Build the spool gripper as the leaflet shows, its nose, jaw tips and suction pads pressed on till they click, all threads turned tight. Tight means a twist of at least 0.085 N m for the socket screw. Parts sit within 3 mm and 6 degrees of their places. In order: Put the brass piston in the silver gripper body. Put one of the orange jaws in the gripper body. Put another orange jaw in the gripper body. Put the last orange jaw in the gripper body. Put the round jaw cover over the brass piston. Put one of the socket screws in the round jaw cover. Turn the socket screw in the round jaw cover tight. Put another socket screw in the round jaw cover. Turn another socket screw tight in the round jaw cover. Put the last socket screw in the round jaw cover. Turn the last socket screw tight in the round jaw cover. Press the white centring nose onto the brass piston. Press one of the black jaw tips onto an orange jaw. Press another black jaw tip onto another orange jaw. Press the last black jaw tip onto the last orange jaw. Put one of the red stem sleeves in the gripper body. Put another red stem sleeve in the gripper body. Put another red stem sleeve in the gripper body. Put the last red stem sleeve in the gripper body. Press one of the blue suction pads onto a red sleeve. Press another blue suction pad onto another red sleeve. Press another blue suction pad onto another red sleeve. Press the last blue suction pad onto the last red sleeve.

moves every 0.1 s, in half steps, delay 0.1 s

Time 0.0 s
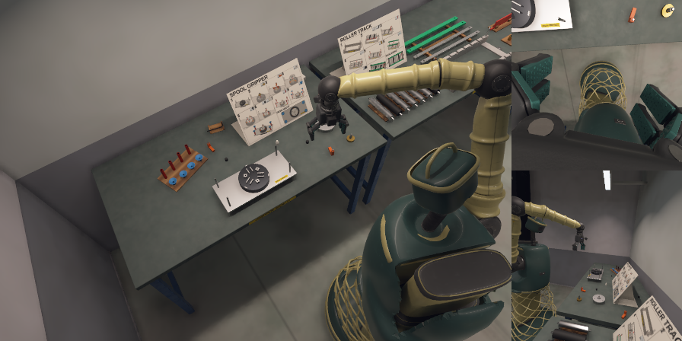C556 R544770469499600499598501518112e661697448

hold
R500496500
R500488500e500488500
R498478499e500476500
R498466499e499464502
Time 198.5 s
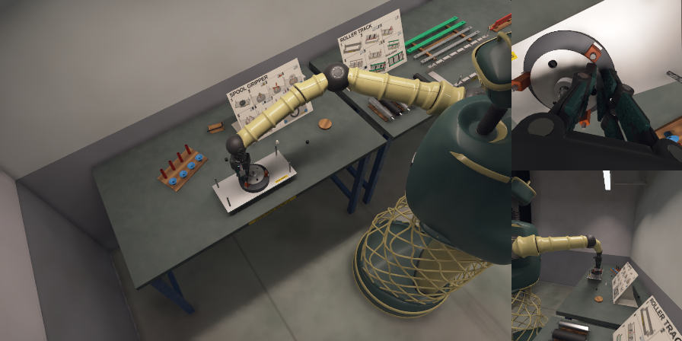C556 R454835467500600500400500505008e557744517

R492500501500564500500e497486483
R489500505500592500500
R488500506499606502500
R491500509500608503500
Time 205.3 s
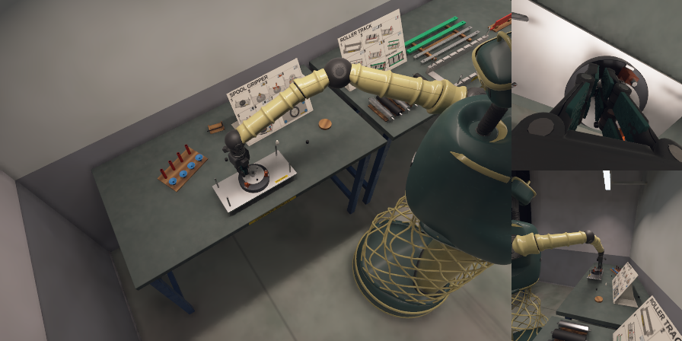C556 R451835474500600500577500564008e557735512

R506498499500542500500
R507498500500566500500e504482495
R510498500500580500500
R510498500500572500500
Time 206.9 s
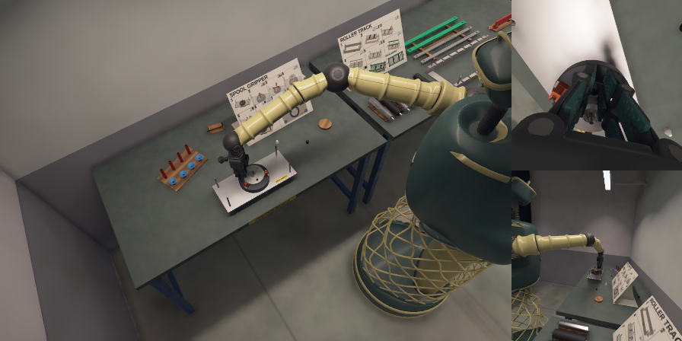C556 R450835470500600500496500600014e556743513

R507500487501390498500e501512506
R508500486500392500500e502512511
R511500491500392500500e503512517
R514502495500392500500e504508518
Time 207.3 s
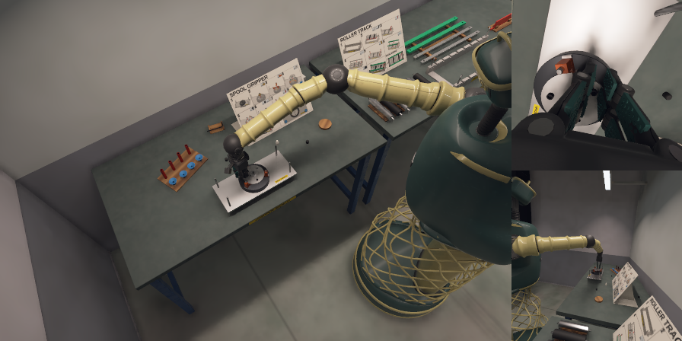C556 R451835467500600500424500566014e557745516

R512502497500402500500e504508518
R511500498500422500500e502506514
R507498500500448500500e503504512
hold
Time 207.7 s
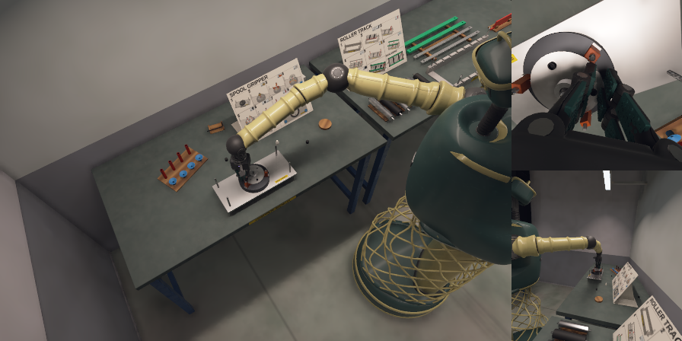C556 R454835467500600500400500505014e558746519

R500500500500496500500
hold
R501500498
R500500500500514500486
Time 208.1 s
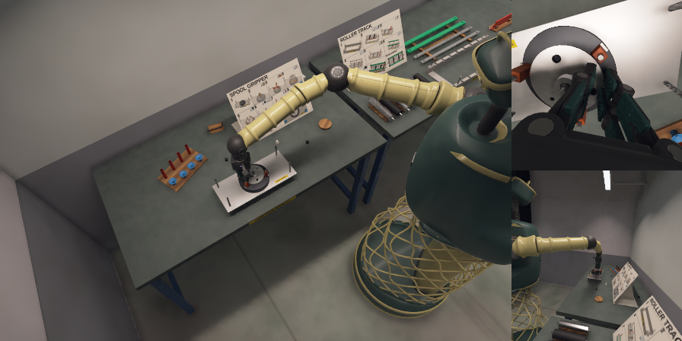C556 R454835467500600500400500500014e558747519

R497500500500536500500
R493500500500554500500
R494498501500560500500e497496490
R496498502500550500500
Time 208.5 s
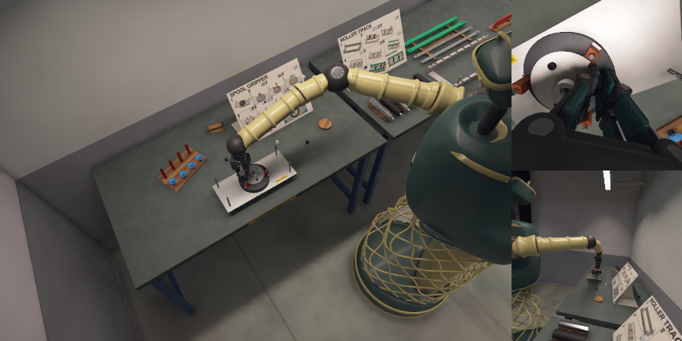C556 R453835467500600500404500529009e557745517

R498498503500534500500
R499498502500524500500
R500498500500520500500
R500498500500520500500
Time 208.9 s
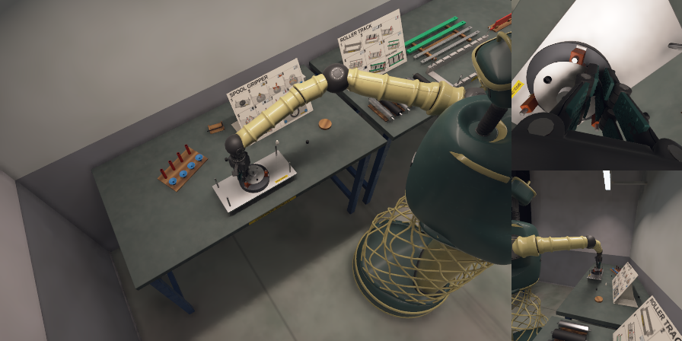C556 R452835468500600500415500552008e557745516

R500498500500520500500
R499498502500528500500e500502500
R498498503500544500500
R498498503500556500500
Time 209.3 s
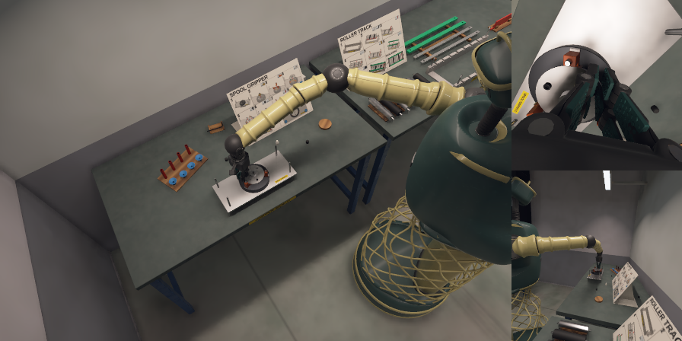C556 R451835468500600500424500565008e557745516

R501498498500486500500e502504504
hold
hold
hold
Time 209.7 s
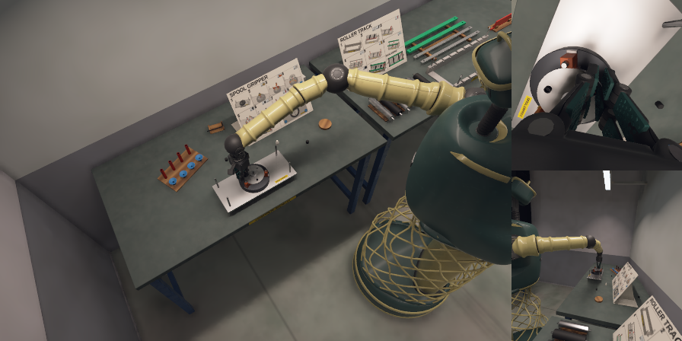C556 R451835468500600500426500567008e557745516

hold
R500500500500520500500
R498500503500546500500
R498500506500572500500
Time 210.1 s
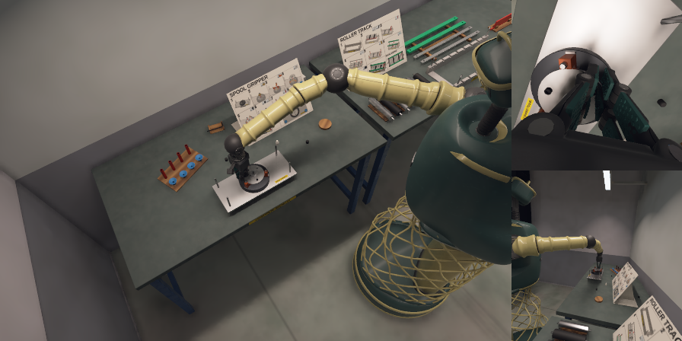C556 R451835469500600499437500578008e557744515

R497500508500592500500e499488492
R497500510500602500500e499488492
R500500510500604500500e500484493
R502500511503602500500e500486493
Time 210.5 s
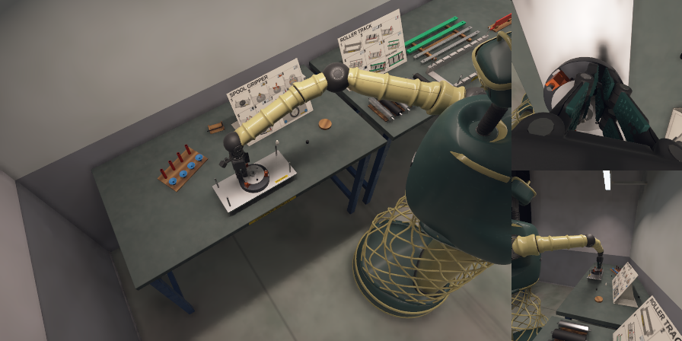C556 R450835471500600499505501600008e557741514

R503500510503598500500e504484495
R504500508500582500500
R504498505500560500510
R503498502500532500505
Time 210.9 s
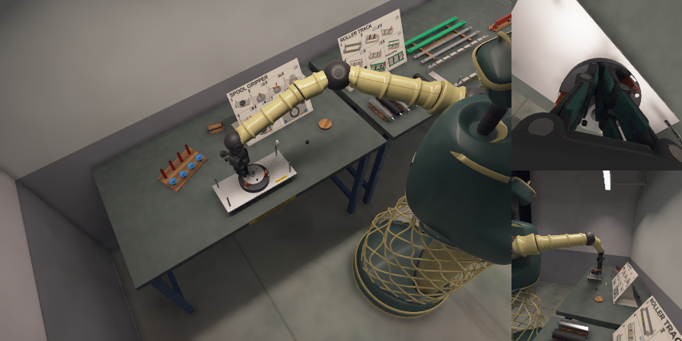C556 R451835473500600500560500580009e557738513

hold
R500500500
hold
hold
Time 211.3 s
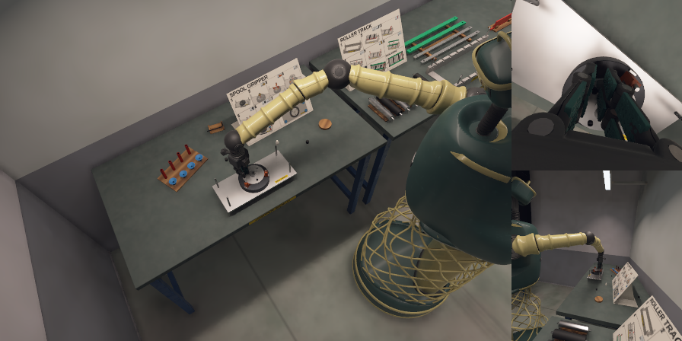C556 R451835473500600500564500577014e557738513

hold
R500490500
R500480500
R500470500
R502458501500500500512
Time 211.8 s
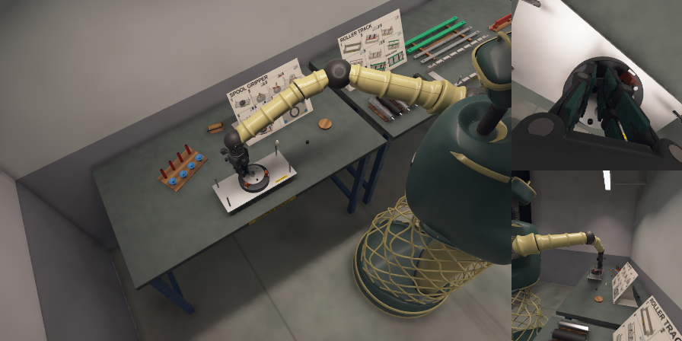C556 R451833473500600500564500577014e557735513

R505430506e513460512
R509406514e517448517
R514394528e526438526
R521400540e530440534
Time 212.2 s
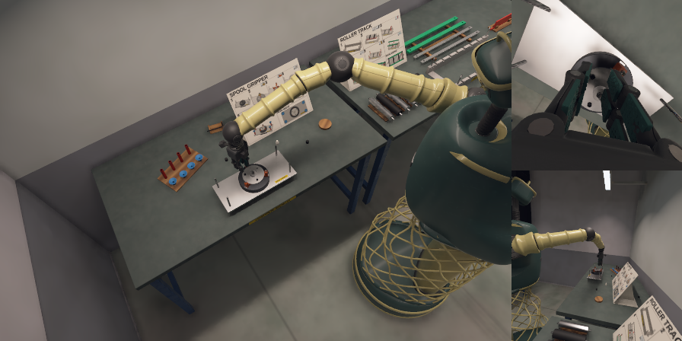C556 R452816475500600500564500577026e562724517

R527408552e536442543
R531414562e541444549
R537420571e544446554
R540426578501502498500e549452558
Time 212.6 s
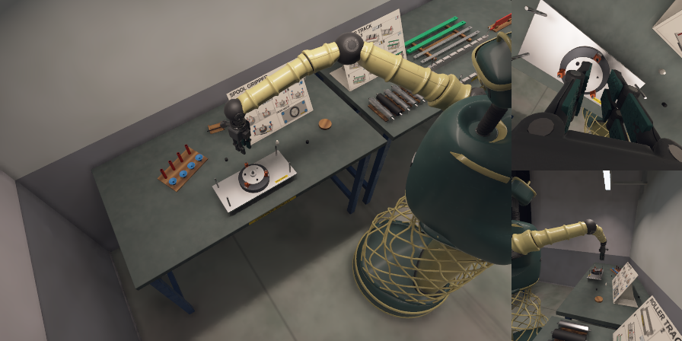C556 R458797487500600500564500577026e571711527

R543436583e550460561
R544444586e553464560
R544448589e555468560
R546452593e555472560
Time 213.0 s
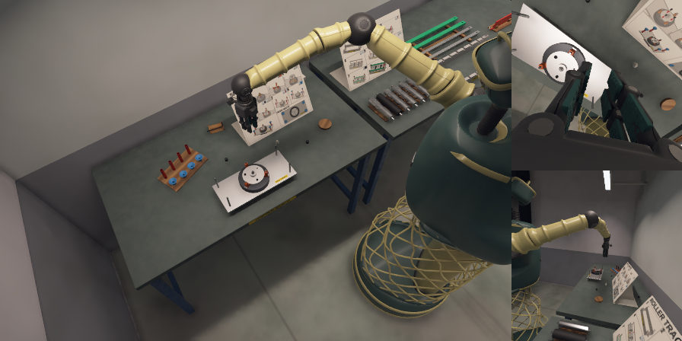C556 R468783505500600500564500577026e582703541

R548458594e557476558
R548464594e558480557
R548468597e558484557
R548470597e559488555
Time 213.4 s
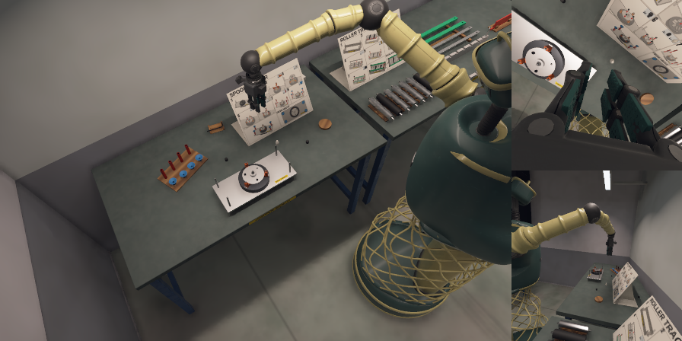C556 R478774525500600500564500577026e596698554

R548476597e557492551
R550478598e558496549
R548482597e556500548
R549484600e556500545
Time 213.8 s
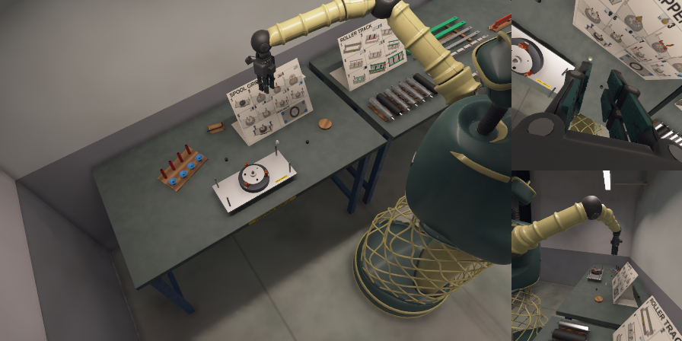C556 R488770544500600500564500577026e605697562

R549490600e554502544
R550494598e554508542
R550496598e552510540
R549500600e549512538
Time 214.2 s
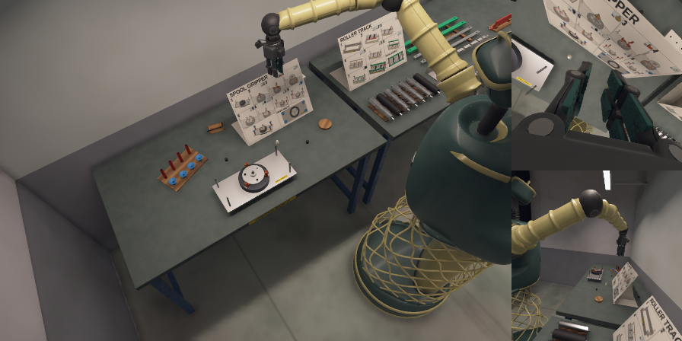C556 R500768568500600500564500577026e621699575

R549504600e547514537
R549508600e547518534
R547512598e544520532
R547516598e539522531
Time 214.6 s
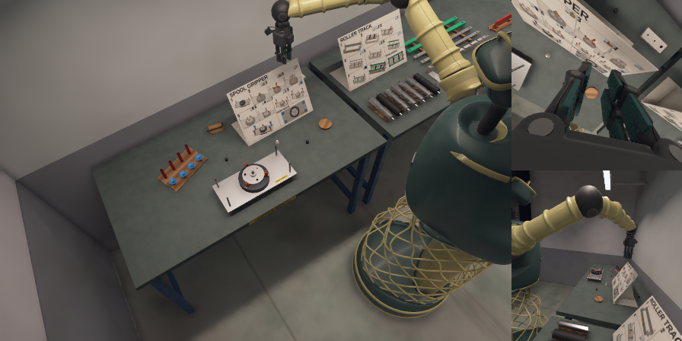C556 R511769590500600500564500577026e631703582

R546520597e536522529
R546526597e532526528
R544532596e530528527
R544538593e527530524
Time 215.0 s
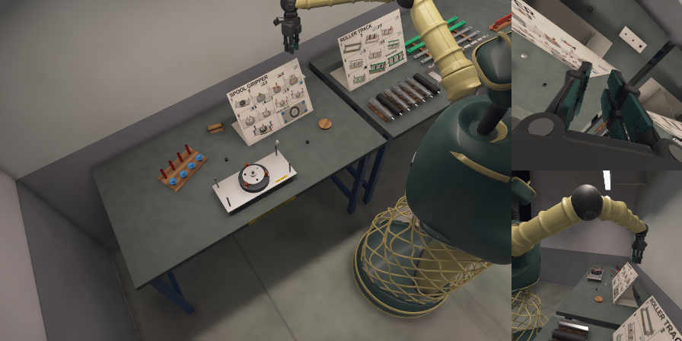C556 R521774612500600500564500577026e639708588

R540544591e521532522
R539552590e516536522
R533560583e510538520
R531568580e509542519
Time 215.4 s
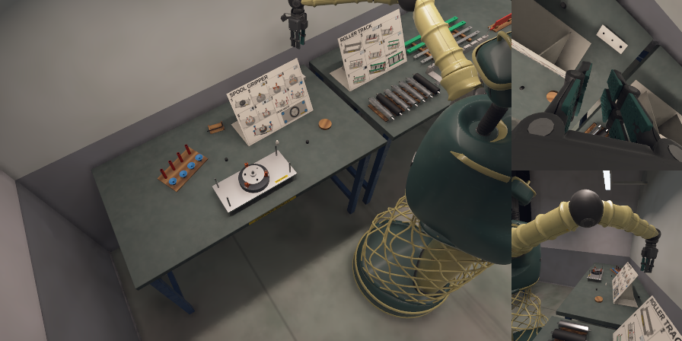C556 R530785632500600500564500577026e642716593

R526576570e501544516
R523584564e497546515
R515594551e491548513
R508602540e485552511
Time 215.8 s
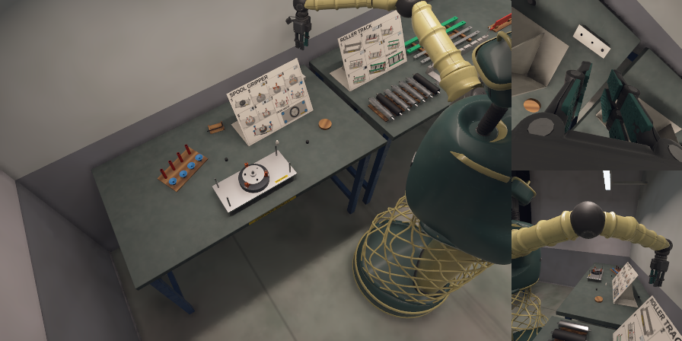C556 R535802647501600500564500577026e642726596

R500606527e480554508
R494608515e476554505
R487606501e474550501
R484600491500498500500e471550499
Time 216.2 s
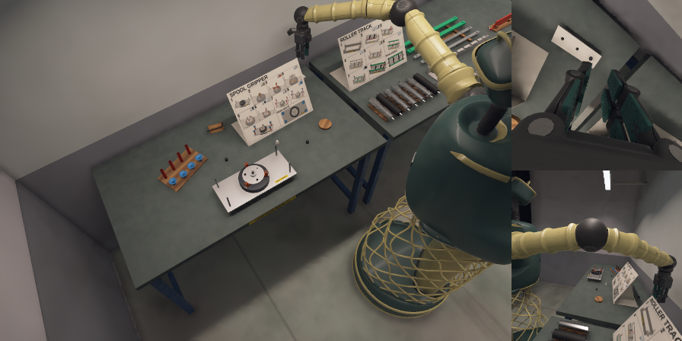C556 R535826653501600500564500577026e636738597

R484578488
R487554488
R493526490
hold
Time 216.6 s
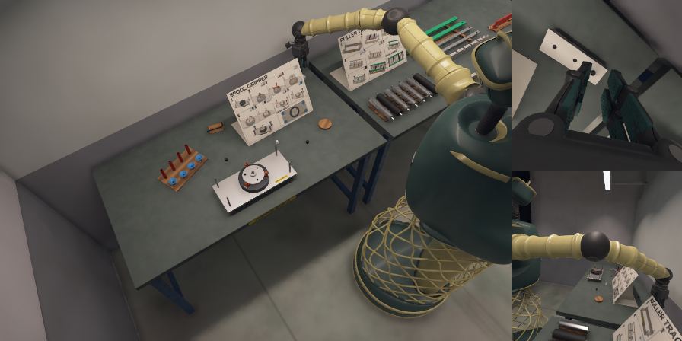C556 R533841651501600500564500577026e632744597

hold
hold
hold
hold
hold
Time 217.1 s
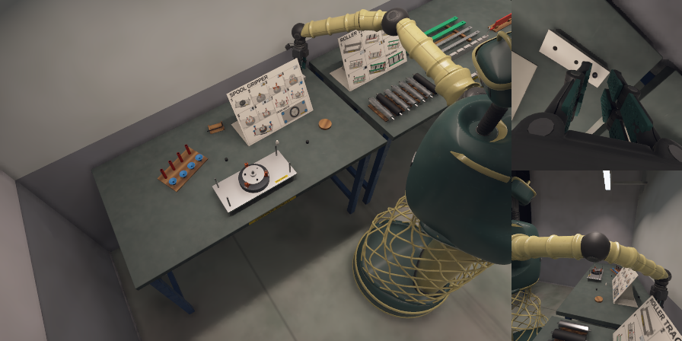C556 R532841651501600500564500577026e632744597

R500498497
R500498497
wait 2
R510510490500500500492
R518524481
R520534482
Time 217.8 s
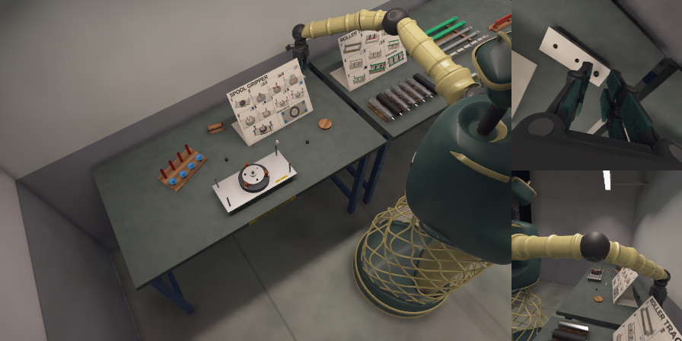C556 R535844649501600500564499577018e634744597

R513536485
R507538490
R504534495e503520502
R501520498
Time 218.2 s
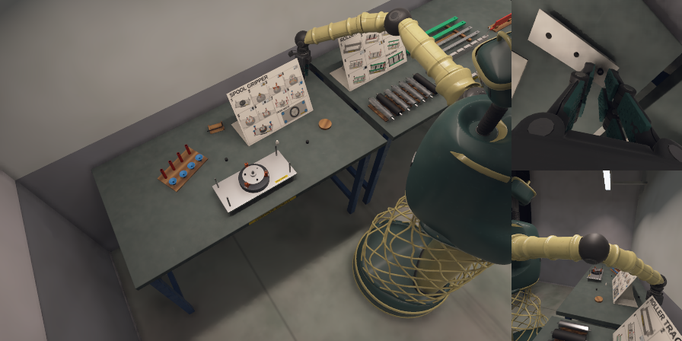C556 R536852647501600500564500577018e635747598

hold
hold
R500498497502500501482
hold
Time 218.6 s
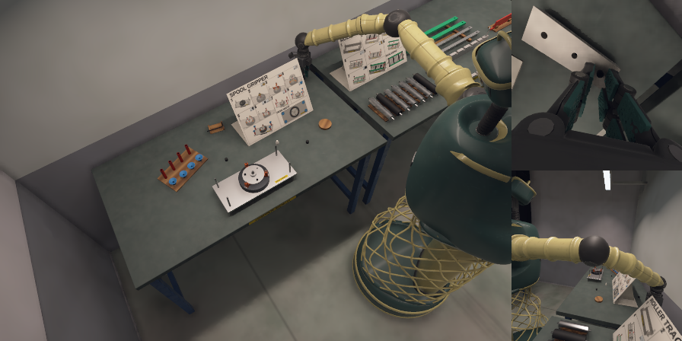C556 R536853647500600500564500577014e635748598

hold
R500498500
hold
hold
R500482497
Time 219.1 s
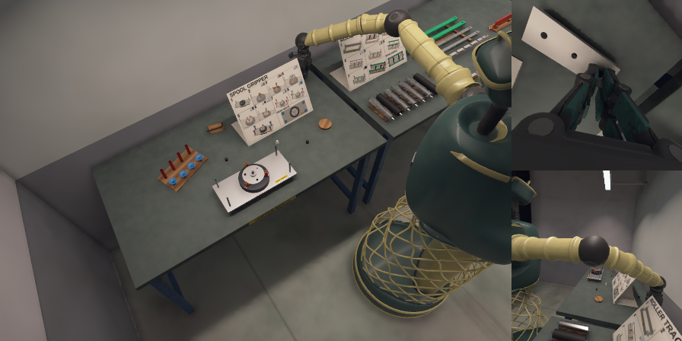C556 R536853647500600500564500577008e636747598

R504466495500498500500
R522446479500486500500
R543434457498470499500
R552424442498458499500e585450515
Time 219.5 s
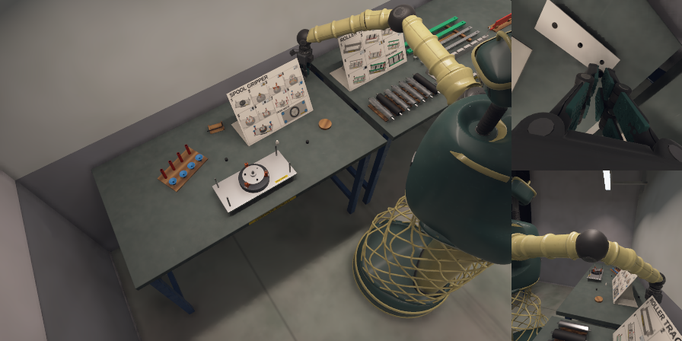C556 R541843643500600501555500584008e644739600

R548426431498452499500e582460513
R538430421500448497500e571462507
R529432415500448497500e559466503
R518438407500448497500e543468499
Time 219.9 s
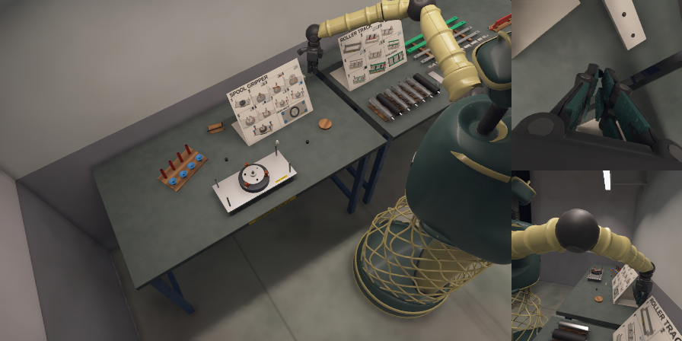C556 R549828627499600501521499598008e661731602

R510444401497446498500e530472497
R499452396497446498500e512480497
R490460394500448497500e499480494
R479468393500448497500e483482493
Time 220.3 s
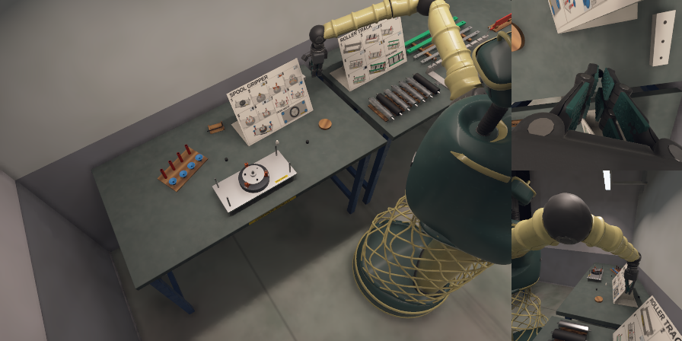C556 R550817605500600501481499598008e665726601

R473472391498446499500
R465478391498446499500
R461482393498448499500e449482485
R457486395498448499500e445488484
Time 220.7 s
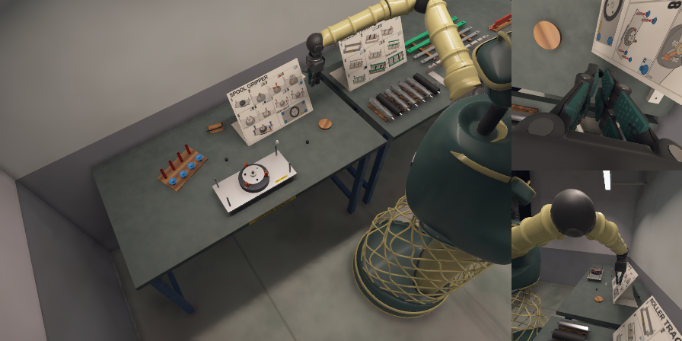C556 R544812585500600501449499586008e659722599

R455490396498448499500e441488482
R452494396499448502500e434488479
R450496399499448502500e430492477
R447500400500448500500e426494473
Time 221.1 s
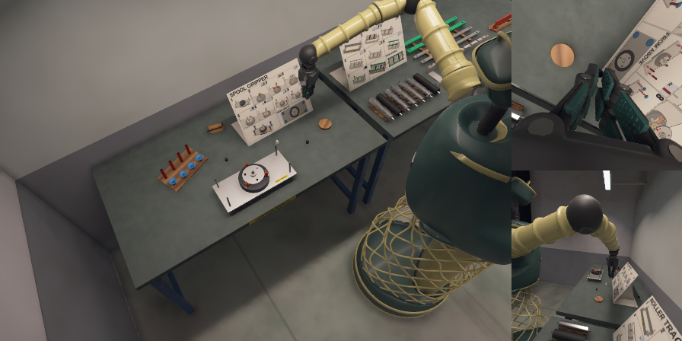C556 R532810560500600501417500555008e642718594

R444502403500448500500e421500470
R442504403497448500500e420502467
R442508403497448500500e420504464
R439508404499448502500e418508460
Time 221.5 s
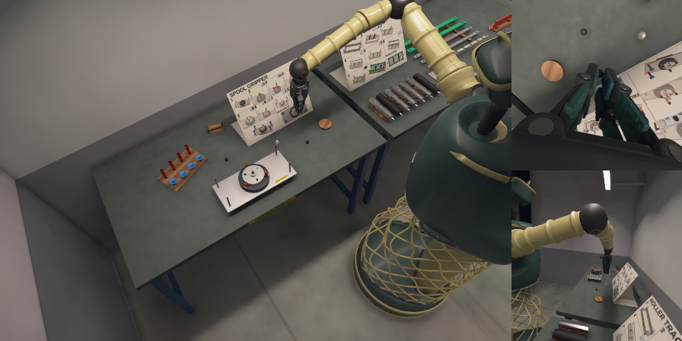C556 R520811539500600500402500519008e624718586

R439510407500448500500e417512457
R438510408500448500500e418512453
R435512409499448502500e418518450
R434514407499448502500e420520447
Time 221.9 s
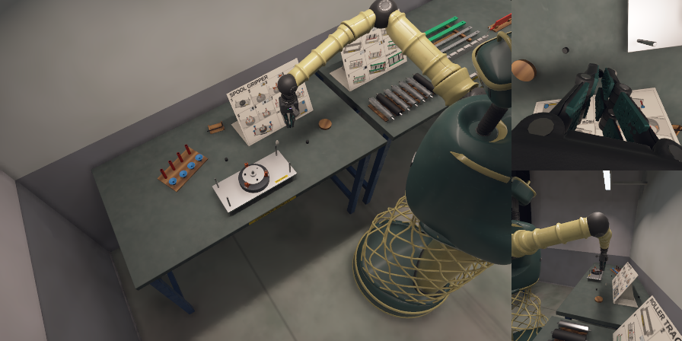C556 R506813519500600500402500480008e605721576

R434516410499448502500e419526444
R433516412500448503500e423528442
R433518412500448503500e424532438
R432518413500448500500e426532432
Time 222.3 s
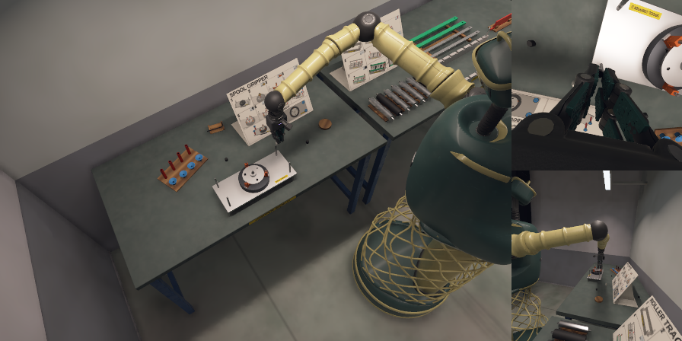C556 R493817502500600500415500447008e592725566

R431518415500448500500e430534430
R432522416500450503500e432534426
R436520424500454503500e442534431
R447516440499468502500
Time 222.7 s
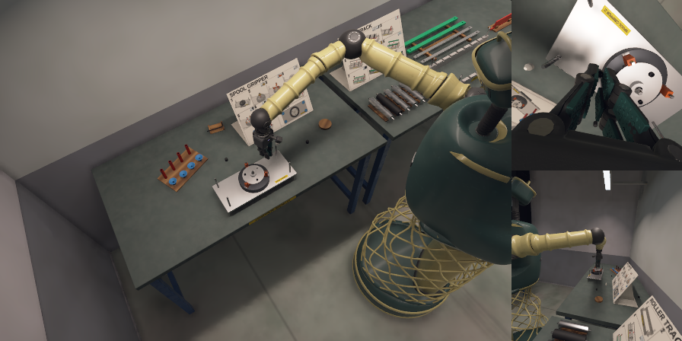C556 R478821484500600500441500419008e576733551

R463512459499486502500
R481506479500496503500
hold
hold
